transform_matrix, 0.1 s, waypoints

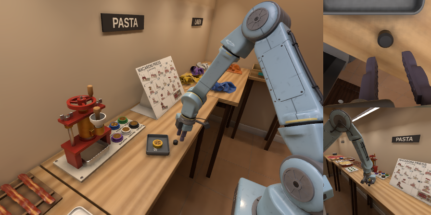R 438 -210 44, 10 9 -99, 66 -75 0, 31. Base. Camera 266 385 528, 38 -79 -48, -88 -46 7
matrix: 0.741 0.665 0.097 0.438 0.659 -0.747 0.091 -0.210 0.132 -0.003 -0.991 0.044; gripper: 0.031
base: 0.000 0.000 0.000

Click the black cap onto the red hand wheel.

matrix: 0.735 0.671 0.098 0.449 0.664 -0.742 0.097 -0.199 0.138 -0.006 -0.990 0.039
